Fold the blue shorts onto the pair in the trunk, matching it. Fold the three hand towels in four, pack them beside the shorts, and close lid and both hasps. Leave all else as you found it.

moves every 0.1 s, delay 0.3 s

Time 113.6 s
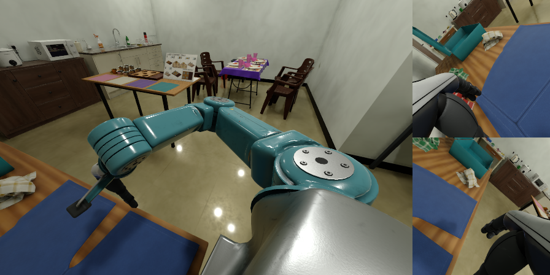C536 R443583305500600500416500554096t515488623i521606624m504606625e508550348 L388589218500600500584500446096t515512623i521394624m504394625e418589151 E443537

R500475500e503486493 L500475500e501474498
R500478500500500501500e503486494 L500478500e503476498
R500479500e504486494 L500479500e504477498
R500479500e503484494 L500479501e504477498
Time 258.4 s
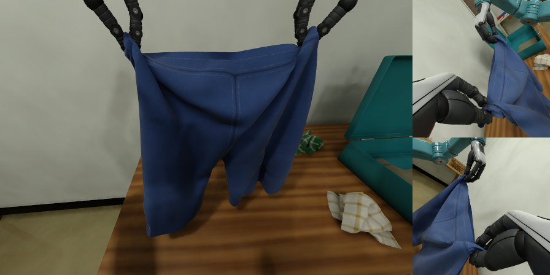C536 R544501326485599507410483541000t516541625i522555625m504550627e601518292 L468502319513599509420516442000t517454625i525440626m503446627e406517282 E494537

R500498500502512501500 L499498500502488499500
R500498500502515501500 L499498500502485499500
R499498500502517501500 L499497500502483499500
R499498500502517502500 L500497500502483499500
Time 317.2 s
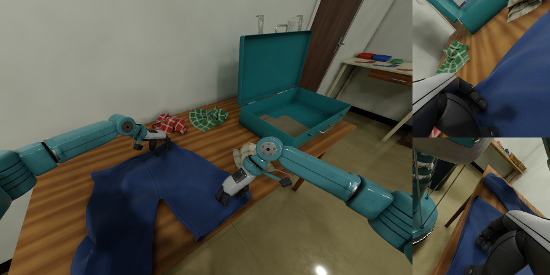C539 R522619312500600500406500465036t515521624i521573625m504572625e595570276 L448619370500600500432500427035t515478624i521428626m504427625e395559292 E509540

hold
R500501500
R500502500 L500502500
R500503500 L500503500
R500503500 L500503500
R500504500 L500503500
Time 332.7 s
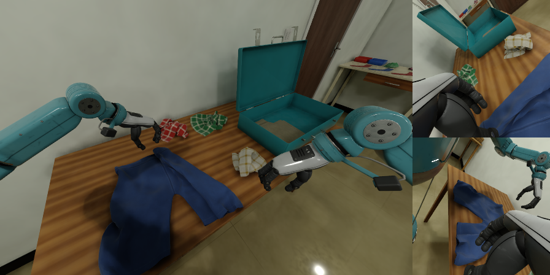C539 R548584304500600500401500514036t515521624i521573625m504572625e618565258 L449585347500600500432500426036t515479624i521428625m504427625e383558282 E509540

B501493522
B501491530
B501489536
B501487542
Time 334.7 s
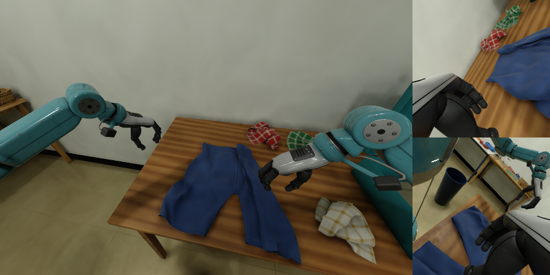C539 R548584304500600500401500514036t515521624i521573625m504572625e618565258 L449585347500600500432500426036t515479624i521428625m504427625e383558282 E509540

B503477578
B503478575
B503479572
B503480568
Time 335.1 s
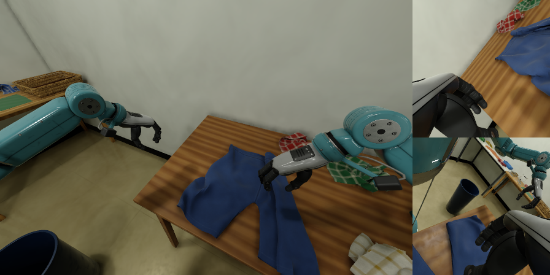C539 R547584304500600500401500513036t515521624i521573625m504572625e618565258 L449585347500600500432500426036t515479624i521428625m504427625e383558282 E509540

B503481564
B502482558
B502484553
B502486547
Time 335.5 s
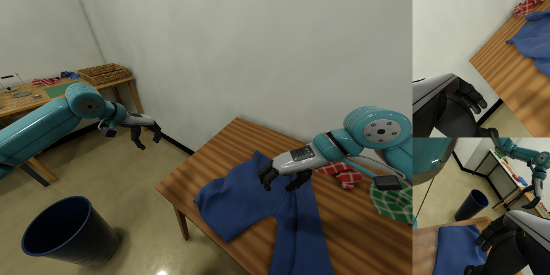C539 R548584304500600500401500513036t515521624i521573625m504572625e618565258 L449585347500600500432500426036t515479624i521428625m504427625e383558282 E509540

B501488542
B501489535
B501491528
B501493522
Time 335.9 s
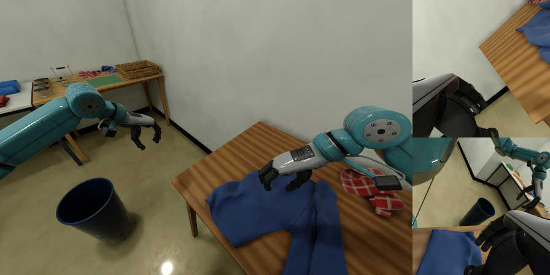C539 R548584304500600500401500513036t515521624i521573625m504572625e618565258 L449585347500600500432500426036t515479624i521428625m504427625e383558282 E509540

B500496515
B500498508
hold
hold
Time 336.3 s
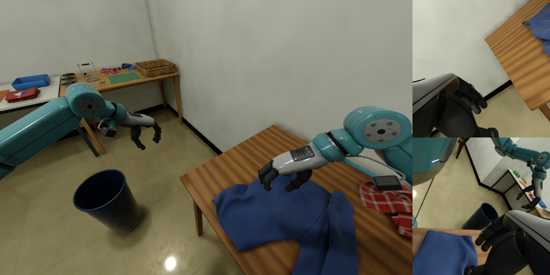C539 R547584304500600500401500513036t515521624i521573625m504572625e618565258 L449585347500600500432500426036t515479624i521428625m504427625e383558282 E509540

hold
hold
E498501
E483506
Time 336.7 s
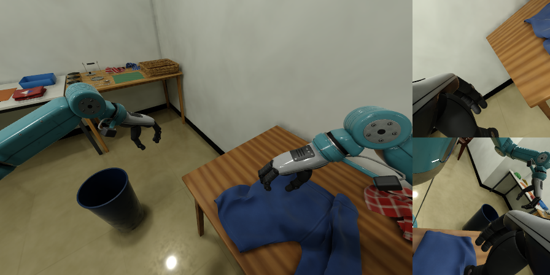C539 R547584303500600500401500513036t515521624i521573625m504572625e618565258 L449585347500600500432500426036t515479624i521428625m504427625e383558282 E509540

E461515
E444522
E446522
hold
hold
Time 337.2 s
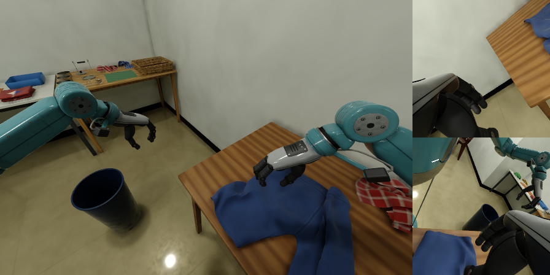C540 R543584307500600500400500507036t515521624i521573625m504572625e616565266 L442584344500600500437500422036t515479624i521428625m504427625e380557275 E505541

hold
hold
hold
hold
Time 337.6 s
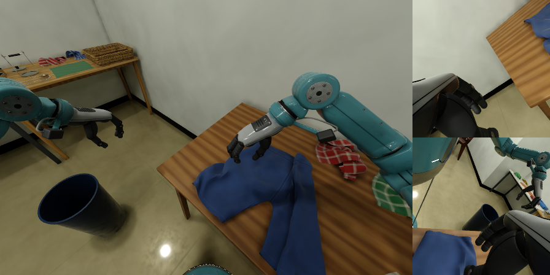C545 R528582314500600500401500489036t515521624i521573625m504572625e607563287 L422583333500600500452500412036t515479624i521428625m504427625e374556254 E495546

hold
R504502505500503500500 L504502499500504500500
R509505510500507500500 L509505499500508500500
R515509515500511500500 L514508498500513500500
R519511519500514500500 L517510497500516500500
R520511521500516500500 L518510497500518500500
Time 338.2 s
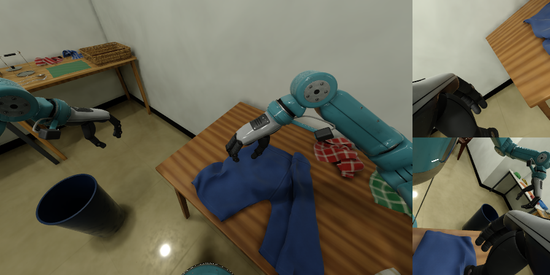C545 R528582315500600500400500490036t515521624i521573625m504572625e607563288 L422583332500600500451500413036t515479624i521428625m504427625e374556253 E494546

R520511521500516500500 L519510497500518500500
R520511521500515500500 L519511497500518500500
R520511521500515500500 L518511497500518500500
R520511521501515500500 L518511497500518499500
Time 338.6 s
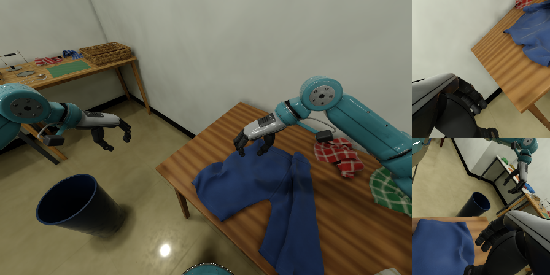C545 R535586322500600500400500509036t515521624i521573625m504572625e612563283 L428587331499600500433499426036t515479624i521428625m504427625e376559256 E494546

R520511521501515500500 L518510498500518499500
R520510521500515500500 L519510497500517500500
R520511521500515500500 L519510497500517500500
R519511521501516500500 L518511497500518500500
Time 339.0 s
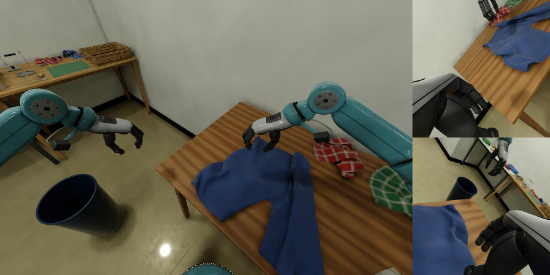C545 R544591331500600500405500531036t515521624i521573625m504572625e616563279 L436592330500600500416500446036t515479624i521428625m504427625e379562260 E494546

R519511520500516500500 L518511497500518500500
R520511520500515500500 L518510497500518500500
R520511521501515500500 L519510498500517500500
R520511521501515499500 L519510497500517500500
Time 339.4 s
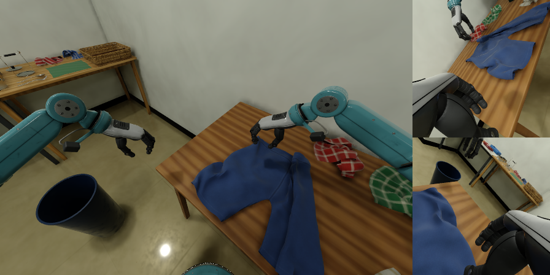C545 R552596340500600500414500551036t515521624i521573625m504572625e618563276 L444596329500600500405500469036t515479624i521428625m504427625e384565265 E494546

R520511521500515499500 L518511497500517500500
R518510518500514500500 L516510498500516500500
R515509516500512500500 L514508498500514500500
R512506513501509500500 L511506498500511500500
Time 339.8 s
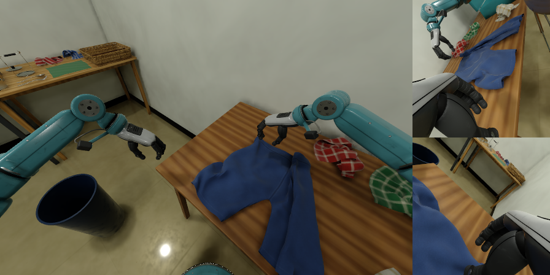C545 R561600349500600500428500569036t515521624i521573625m504572625e618564275 L452600327500600500400500495036t515479624i521428625m504427625e391568271 E494546

R508504509501507500500 L508505498500508500500
R505503505 L504503499
L502501500
R500500500
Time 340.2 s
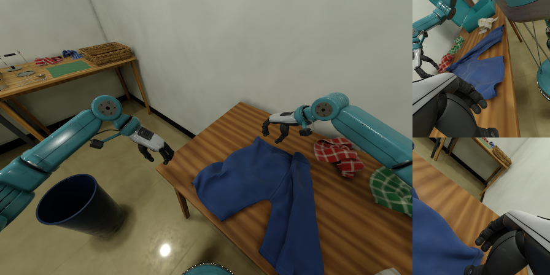C545 R567604356500600500441500581036t515521624i521573625m504572625e617565276 L458604326500600500401500515036t515479624i521428625m504427625e397569276 E494546

hold
hold
hold
R499504506 L508504498500503500500
R497508512 L517509497500505500500t500493499i500505499m500503499
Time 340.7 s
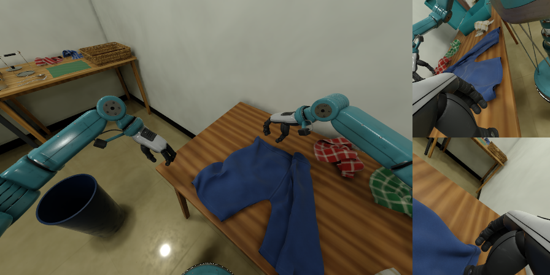C545 R568605357500600500444500583036t515521624i521573625m504572625e617565276 L459605326500600500402500518036t515479624i521428625m504427625e398569276 E494546

R496512518500499500500 L526515496500507500500t500498500i500502500m500502500
R495515522500498500500 L531518495500508500500t500495500i500503500m500502500
R495516524500498500500 L535519494500509500500t501486497i500508498m500505499e523506510
R495516525500498499500 L536519493500509500500t500499500i500501500m500501500
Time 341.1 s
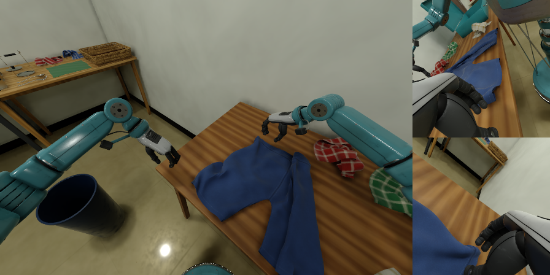C545 R568607361500600500443500582036t515521624i521573625m504572625e615566277 L464607326500600500403500523032t515477624i521430625m504429625e400570277 E494546

R495516525500498499500 L535519494501509500500t500492498i500506499m500504499
R494516523 L533519494500509500500t499508502i500495502m500499501
R495513518501499500500 L526514495500507500500
R497508512 L518509497500504500500m500498501
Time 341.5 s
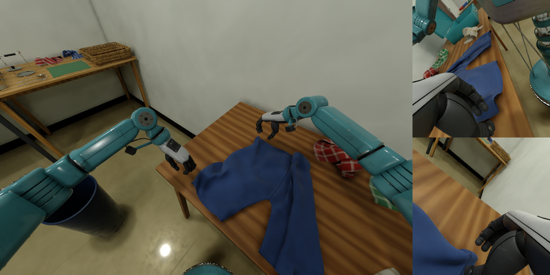C545 R566614371500600499441501581036t515521624i521573625m504572625e607569285 L478615323500600500407500536021t516469623i521435624m504432625e410573282 E494546

R499504506 L509505498501502500500
hold
hold
hold
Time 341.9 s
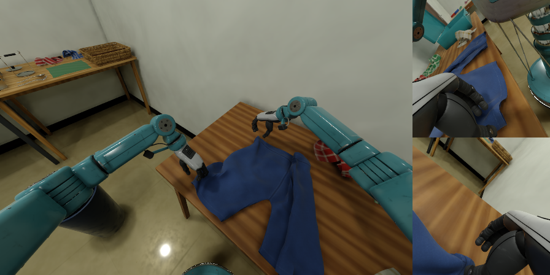C545 R564618378500600500440500580036t515521624i521573625m504572625e598570291 L488621321500600500410500544029t515475624i521431626m504431625e419576284 E494546

hold
hold
R501499500
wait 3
R500505500 L500503500
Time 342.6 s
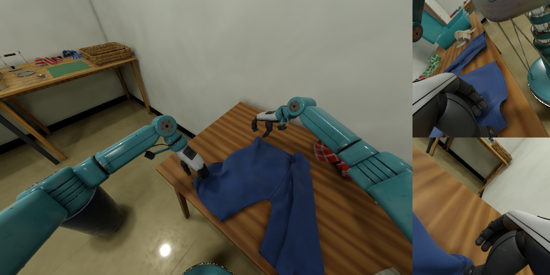C545 R564618378500600500440500580036t515521624i521573625m504572625e598570291 L488621321500600501410500544030t515476624i521431626m504431626e420576284 E494546

R500510500 L500507500
R500515500 L500511500
R500517500 L500514501
R500519500 L500515501499500500500
R499519500500499500500 L500514500
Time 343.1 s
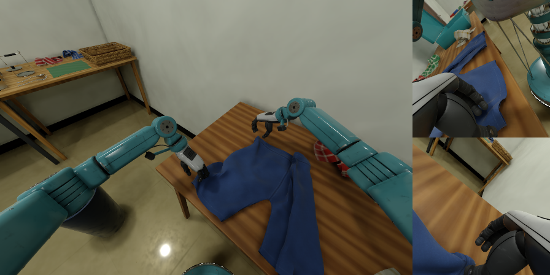C545 R564620378500600500440500580036t515521624i521573625m504572625e598571291 L488622321500600500410500544030t515476624i521431626m504431626e420577284 E494546

R499515500 L501511500
R500510499 L501508500
hold
R500502500
